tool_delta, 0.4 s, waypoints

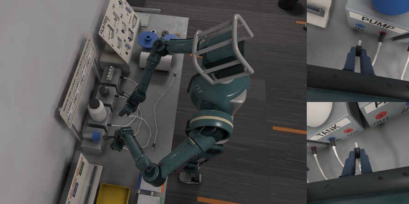R -198 1464 734, -55 83 -10, 23 26 94, 12. L -236 1464 529, -44 90 0, 8 4 100, 12. Base. Camera 1532, 0 87 49, 100 0 0

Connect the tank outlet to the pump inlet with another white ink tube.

R515488524507499493488 L513503514495500509488 B500500500
